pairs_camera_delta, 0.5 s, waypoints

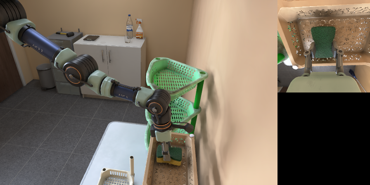R 112 232 781, 19 86 48, -18 51 -84, 47. Base. Camera 804, 0 -86 -52

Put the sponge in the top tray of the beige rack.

position x=+0 y=+13 z=+8 grip=-2 | base forward=+0 left=+0 turn_left=+0.0
